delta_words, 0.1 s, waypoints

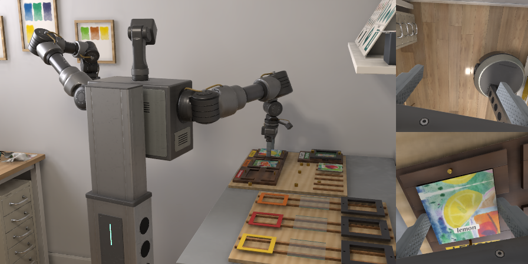R 332 605 2114, -2 100 5, -29 4 -96, 99. L -527 419 2259, 0 100 0, 89 0 -45, 110. Base. Camera 650, 0 23 97, 100 1 0

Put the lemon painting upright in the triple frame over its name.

R right 1 down 1 away 1 tipaway 0 close 3 L left 1 down 1 B500500500
